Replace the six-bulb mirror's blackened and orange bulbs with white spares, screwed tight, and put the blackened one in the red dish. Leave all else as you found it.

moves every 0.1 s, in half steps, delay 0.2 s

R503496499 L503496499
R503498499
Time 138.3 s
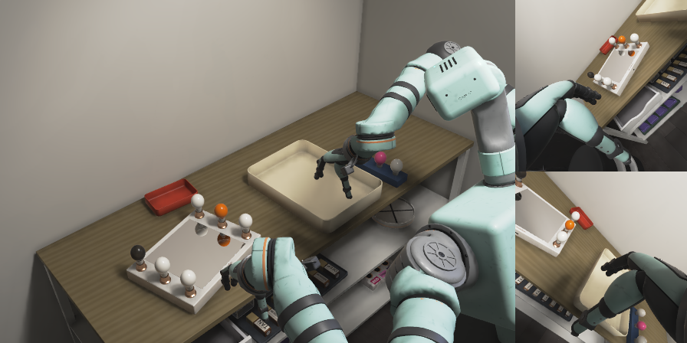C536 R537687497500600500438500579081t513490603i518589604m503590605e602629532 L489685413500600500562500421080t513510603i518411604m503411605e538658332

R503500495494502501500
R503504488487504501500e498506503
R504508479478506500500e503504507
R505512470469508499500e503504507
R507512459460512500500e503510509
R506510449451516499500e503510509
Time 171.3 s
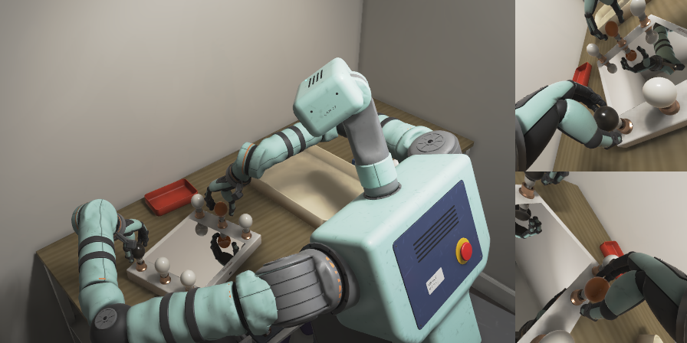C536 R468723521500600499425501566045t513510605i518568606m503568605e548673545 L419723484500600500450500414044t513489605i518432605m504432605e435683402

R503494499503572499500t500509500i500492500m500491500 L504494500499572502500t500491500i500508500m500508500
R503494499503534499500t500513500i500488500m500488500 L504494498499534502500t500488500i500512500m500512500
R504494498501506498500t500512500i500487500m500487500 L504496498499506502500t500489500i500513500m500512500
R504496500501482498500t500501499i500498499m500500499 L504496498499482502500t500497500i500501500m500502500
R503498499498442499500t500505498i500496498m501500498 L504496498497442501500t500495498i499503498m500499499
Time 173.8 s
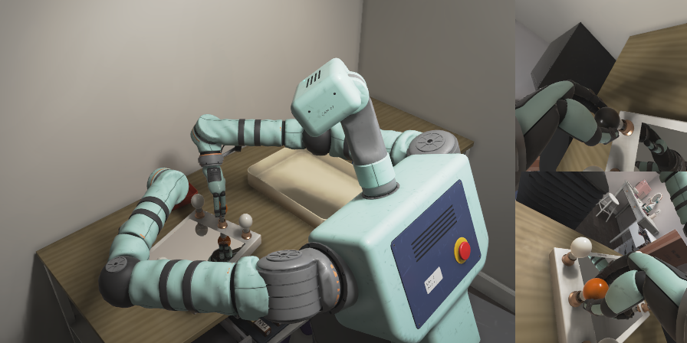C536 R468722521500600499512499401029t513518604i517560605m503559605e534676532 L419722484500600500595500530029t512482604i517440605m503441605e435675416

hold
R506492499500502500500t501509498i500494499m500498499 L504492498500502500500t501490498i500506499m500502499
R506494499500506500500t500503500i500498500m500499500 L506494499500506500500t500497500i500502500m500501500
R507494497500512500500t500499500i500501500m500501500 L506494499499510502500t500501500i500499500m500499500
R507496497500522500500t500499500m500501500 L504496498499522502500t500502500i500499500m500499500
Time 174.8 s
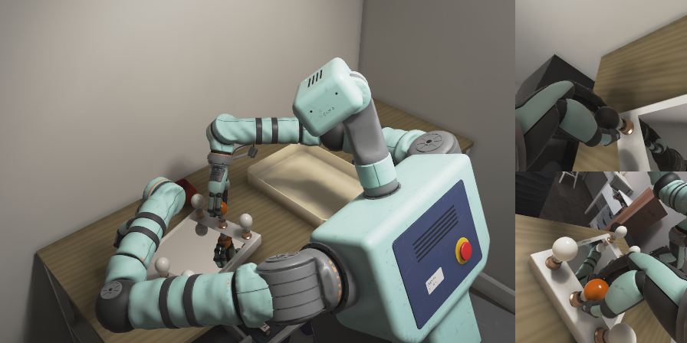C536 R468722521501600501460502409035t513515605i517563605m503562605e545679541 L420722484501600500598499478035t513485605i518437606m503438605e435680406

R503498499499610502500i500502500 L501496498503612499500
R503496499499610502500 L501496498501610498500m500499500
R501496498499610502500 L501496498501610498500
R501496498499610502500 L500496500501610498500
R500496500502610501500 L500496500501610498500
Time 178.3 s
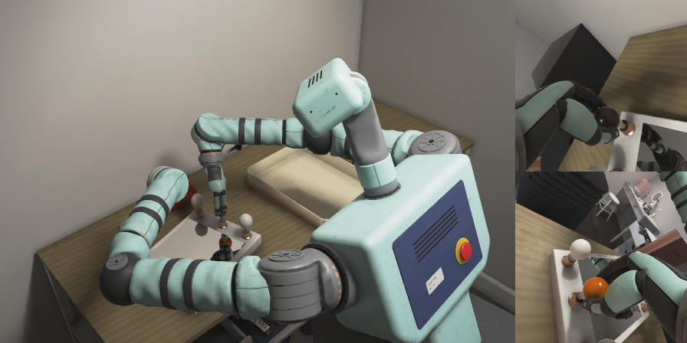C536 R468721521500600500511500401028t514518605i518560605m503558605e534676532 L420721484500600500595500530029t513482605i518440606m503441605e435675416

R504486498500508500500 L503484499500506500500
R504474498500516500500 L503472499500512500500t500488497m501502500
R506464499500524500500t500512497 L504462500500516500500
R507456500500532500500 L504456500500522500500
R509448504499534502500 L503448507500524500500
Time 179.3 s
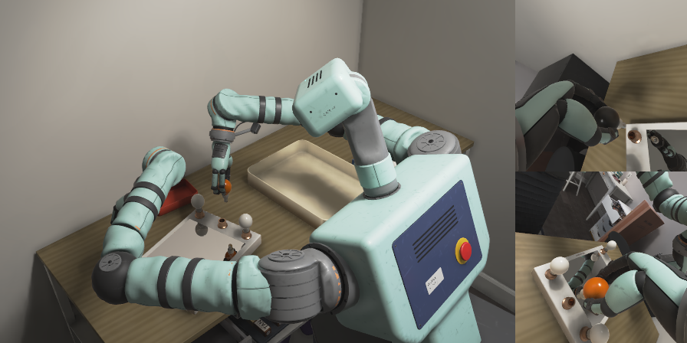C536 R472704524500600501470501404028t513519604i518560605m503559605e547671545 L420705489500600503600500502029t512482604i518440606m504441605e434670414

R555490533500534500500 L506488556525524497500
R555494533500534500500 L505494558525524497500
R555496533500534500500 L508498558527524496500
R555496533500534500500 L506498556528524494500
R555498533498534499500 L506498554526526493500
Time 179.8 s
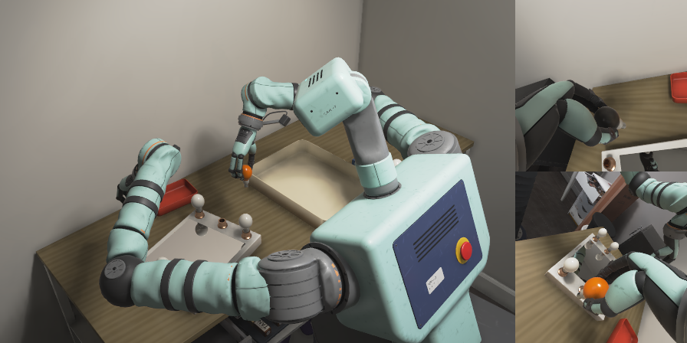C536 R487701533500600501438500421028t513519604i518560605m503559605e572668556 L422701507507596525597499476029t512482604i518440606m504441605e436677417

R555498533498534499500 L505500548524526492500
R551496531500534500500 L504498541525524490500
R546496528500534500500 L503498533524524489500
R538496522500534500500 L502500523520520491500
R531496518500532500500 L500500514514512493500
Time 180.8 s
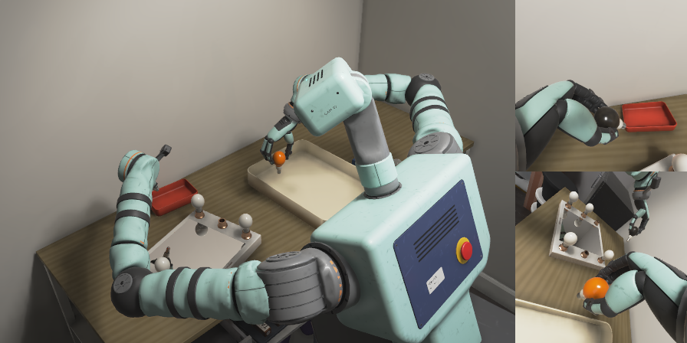C536 R507701546500600499406500465028t513519604i518560605m503559605e601662558 L423701523528584546585500448029t512482604i518440606m504441605e438685418

hold
hold
hold
R499496497502502501500
R498496499 L500496496
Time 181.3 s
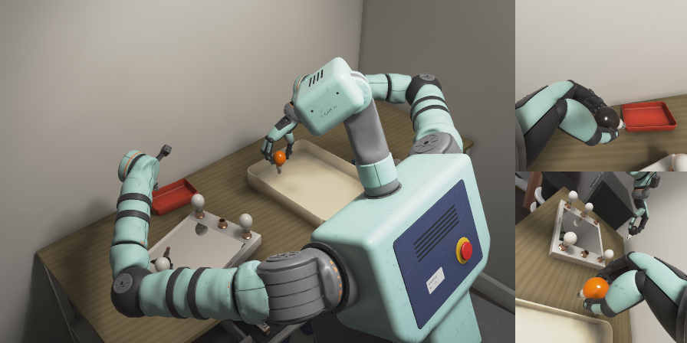C536 R507701546500600499406500465028t513519604i518560605m503559605e601661558 L423701523528584546586500448029t513482604i518440606m503441605e438685418

hold
hold
hold
B503502495
B513506481
B525512464
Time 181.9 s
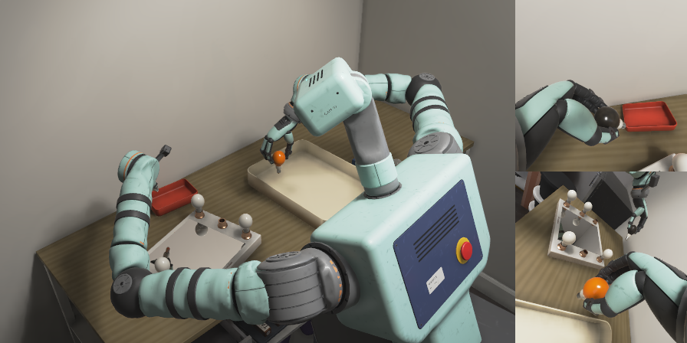C536 R507701546500600500406500466028t513519604i518560605m503559605e601661558 L423701522528584546586500448029t513482604i518440606m503441605e438685418

B534515451
R494502501 B536516448
B532514455
B521510470
hold
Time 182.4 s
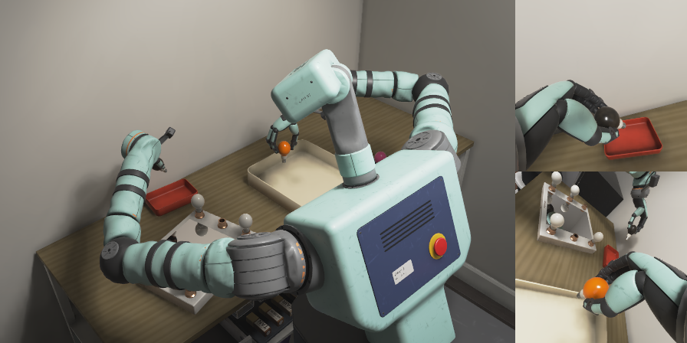C536 R511702561500600500402500479028t513519604i518560605m503559605e606662559 L425702548535584542578499437029t513482604i518440606m503441605e426685442

hold
hold
hold
hold
hold
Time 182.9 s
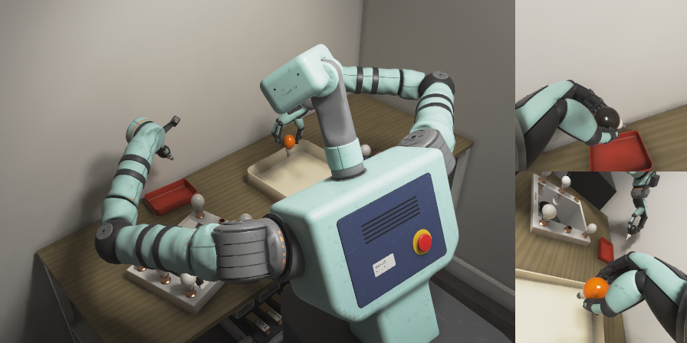C536 R515700565499600500401500484028t513519604i518560605m503559605e609661559 L428700557536584540574500433029t513482604i518440606m503441605e423685452

hold
hold
hold
hold
L502518501
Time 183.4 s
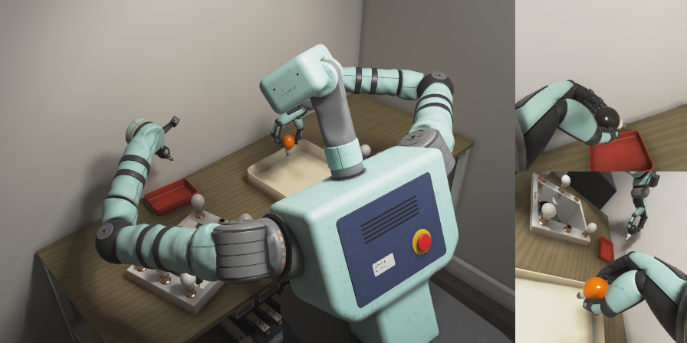C536 R514701565500600500401500484028t513519604i518560605m503559605e609661559 L427701558537584540574500433029t513482604i518440606m503441605e422685452

L505542503
L508568505
L507584507
L507592507
L507592507
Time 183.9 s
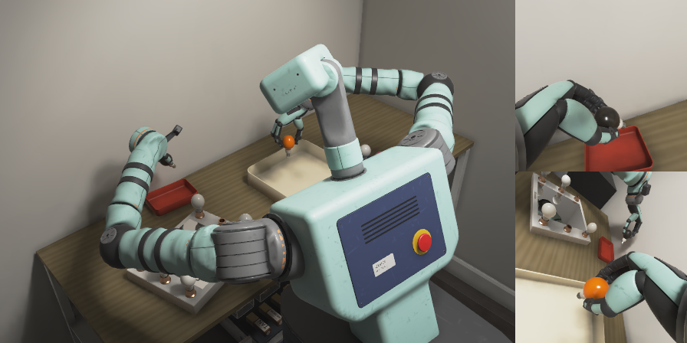C536 R514701565500600500401500484028t513519604i518560605m503559605e609662559 L428710559537584540574499433029t513482604i518440606m503441605e424689452

L505576503
L501552498
L495530490
L488516482
L484510480
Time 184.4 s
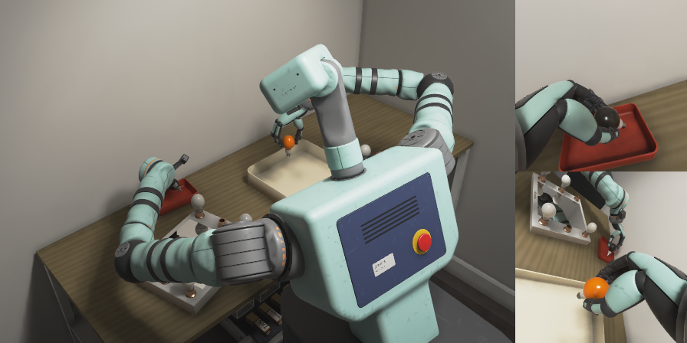C536 R514701565500600500401500484028t513519604i518560605m503559605e609661559 L429732560537584540574500433029t513482604i518440606m503441605e429700452

L484510480
L485514483
L487514487
L490512489
L495510490t499488497
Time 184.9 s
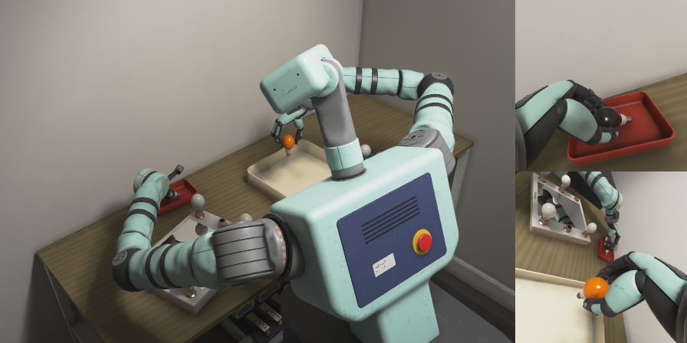C536 R514701565500600500401500484028t513519604i518560605m503559605e609662559 L425738556537584540574500433029t514482605i518440605m503441605e428702447

L495506492
L498502496t499491498i500507498m500502499
L499500497t500497500i500502500m500501500
Lt501500500i500499500m500499500
Lt501501500i500499500m500498500
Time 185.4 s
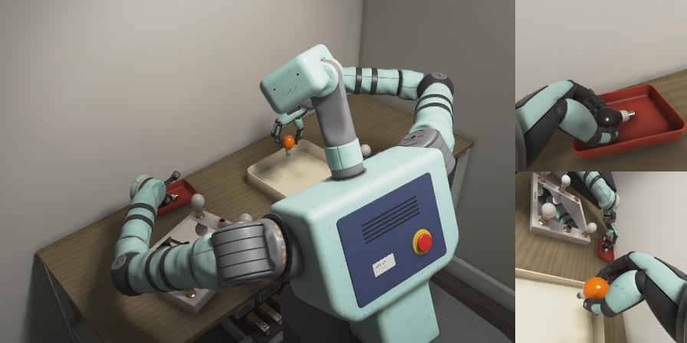C536 R514701565500600500401500484028t513519604i518560605m503559605e609662559 L423740554537584540574500433029t513482604i518440605m503441605e428702446

Lt500502500i500498500m500498500
Lt500503500i500498500m500497500
Lt500506500i500494500m500494500
Lt499506500i500495500
Lt499505500
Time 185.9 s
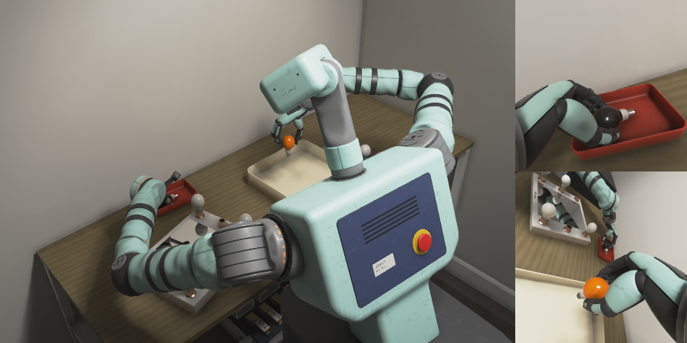C536 R514701565500600500401500484028t513519604i518560605m503559605e609662559 L423740554537584540574500433034t514484605i518437605m503439605e428702446

hold
Lm500499500
Lt499502500
Lm500498500
hold
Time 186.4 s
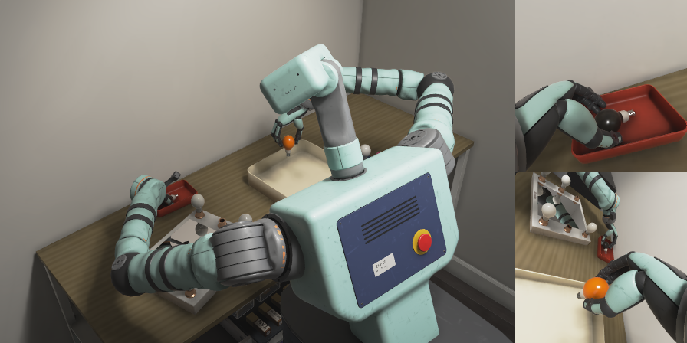C536 R514701565500600500401500484028t513519604i518560605m503559605e609662559 L423740554537584540574500433043t513489605i518433605m503434605e428702446

hold
R515496507500504500500 L502484497500496500500t499507499i500495500m500492500
R532496521500506500500 L502468497500490500500m500491500
R548496533500510500500t500511498 L502452497502482501500t500504500m500495500
R558498540500514500500 L504442498500478500500t500499500m500499500e496486509
R559498541500516500500 L504432498496476502500m500502500
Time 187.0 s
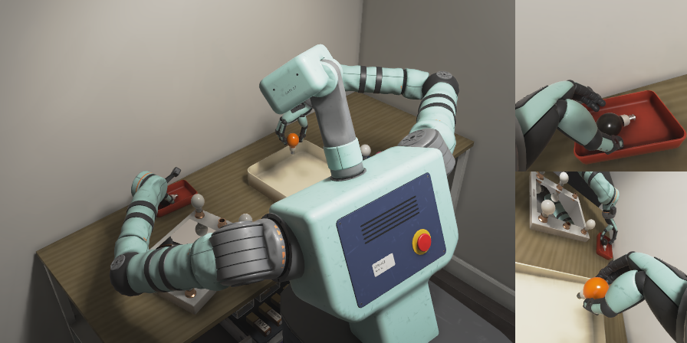C536 R518701569500600500401500487028t513519604i518560605m503559605e612661558 L423736554535584542578500437055t512495604i518429605m503427605e428702446

R556496539501514498500 L506426499491476506500
R543496530500512500500 L516424501485476509500
R527496520500508500500 L529428502479476510500
R513498509501504498500 L547440504476476511500
R504498500 L561456506475476510500
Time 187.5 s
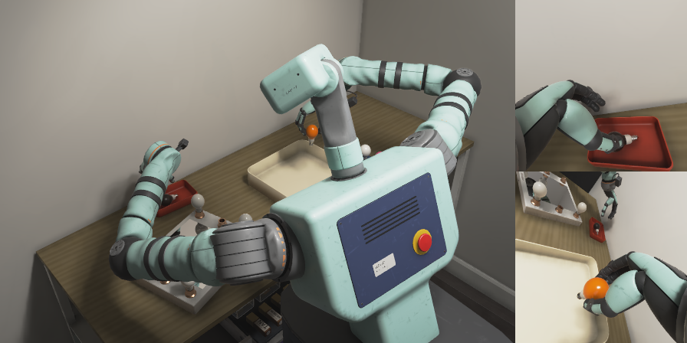C536 R533701579499600500400499500028t513518604i518560605m503559605e623656552 L426716554518590540591500459053t512494604i518428605m503428605e428695454

L572472506474476507500e549478579
L579486506474476507500
L577494507474476507500
L572494506475476505500
L563496502473476504500
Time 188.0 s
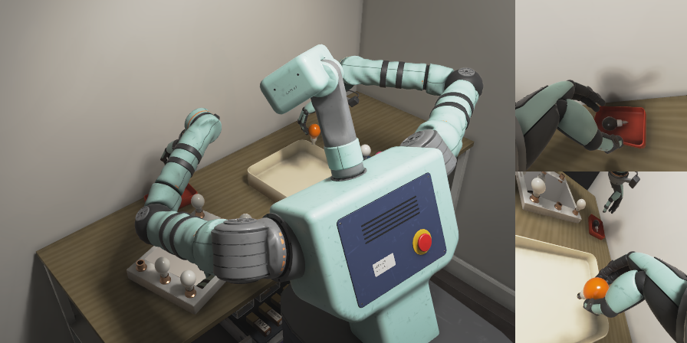C536 R533701580500600500400500501028t513518604i518560605m503559605e624656552 L445710556505598520598499481053t512494604i518428605m503428605e442690475

L551496502475478503500e566470552
L538496501480482501500e549466539
L524494499487486501500
L512494496
L504494493497498501500
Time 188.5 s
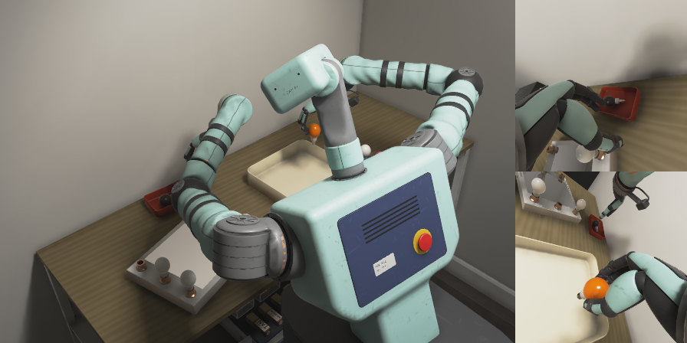C536 R533701580500600500400500501028t513518604i518560605m503559605e623656552 L456710558501600502600499498053t512494604i518428605m503428605e456685486

hold
hold
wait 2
B499497496
B497488485
Rt502512498 B493476470
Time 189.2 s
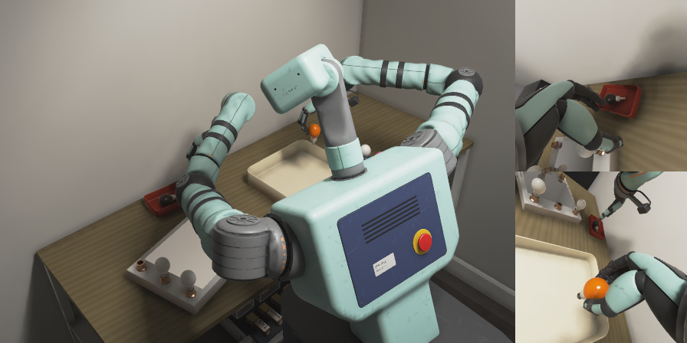C536 R533701580500600500400500501028t513518604i518560605m503559605e623656552 L457710558500600499600500500053t512494604i518428605m503428605e459683488

B489464456
B486454444
R507496500501500503500 B484447435
B482445431
B482445431
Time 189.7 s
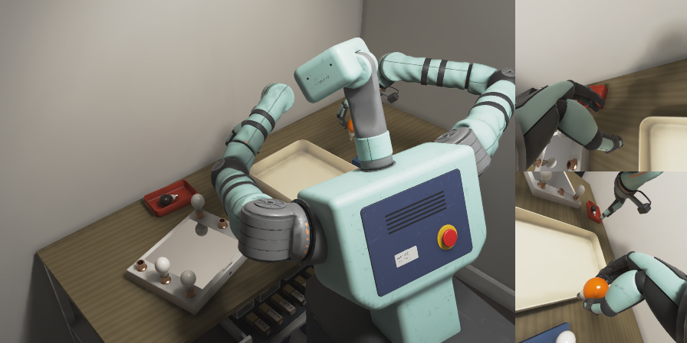C536 R576701587500600500401500516028t513519605i518560605m503559605e668655543 L498710577500600499599500484053t512494604i518428605m503428605e494683511

R497494493 B483448435
B485455443
B489464455
L491496492501500498500 B493475469
B496487484
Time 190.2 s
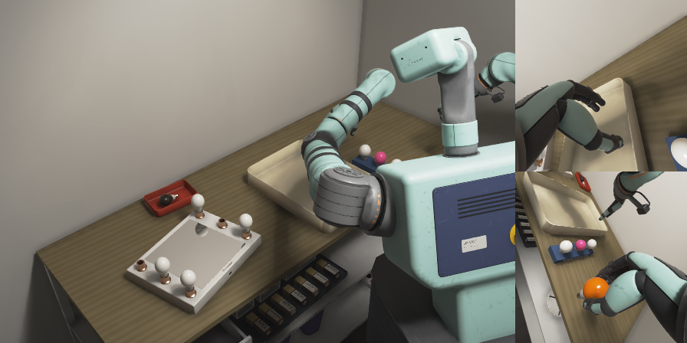C536 R639701585499600500407499538028t513519605i518560605m503559605e712656526 L560710593499600499593500463053t512494604i518428605m503428605e535683527

hold
hold
L498494492
hold
hold
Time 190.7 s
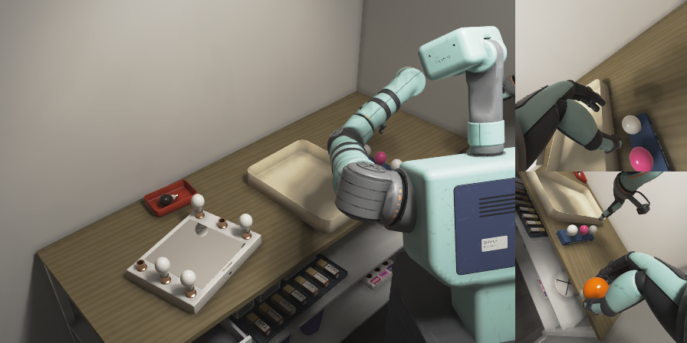C536 R654701582500600501410500543028t513519605i518560605m503559605e725656519 L576711595500600500591499457053t512494604i518428605m503428605e548683531

hold
hold
L496510495t500498500i500501500m500501500
L495528497t501497500e499514497
L494544498t501493500i500504500m500502500e496516495
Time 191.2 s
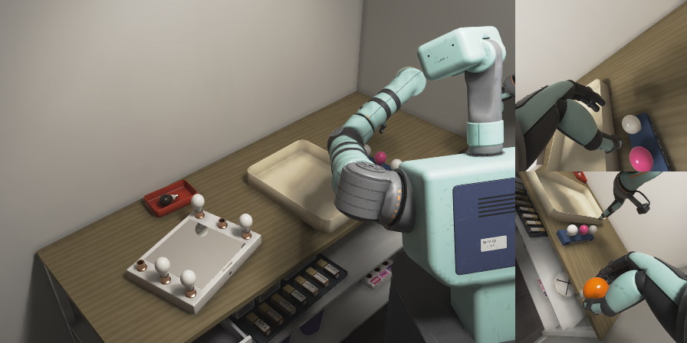C536 R655701582500600500410500543028t513519605i518560605m503559605e725656519 L577710595500600500590500457053t512494604i518428605m503428605e548683531

L490554501t500499500i499500500m501500500
L491556499t500495500i500503500m500502500
L494552498t500498500i500502500m500502500
L497540498t500493500i500508500m500508500
L499526497t500489500i500512500m500512500
